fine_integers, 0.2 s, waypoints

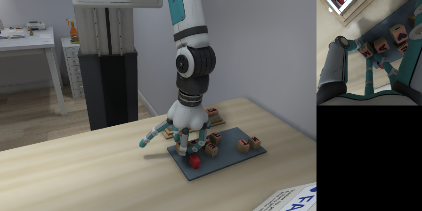R 591 172 39, 0 0 -100, 98 18 0, 34, tips 0 -35 147, 111 -36 130, 12 16 147, -11 16 147, -111 -36 130. Camera 995 -22 441, -82 23 -52, 25 97 4
59093,17239,3893,20133,24102,-44,3387,0,-3474,14668,11123,-3600,12951,1215,1597,14718,-1140,1644,14687,-11122,-3600,12951

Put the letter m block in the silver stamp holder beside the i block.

59060,17272,3917,20133,24102,-46,2311,0,-2884,14667,11155,-3587,12948,827,1104,14730,-934,1246,14698,-11155,-3587,12948
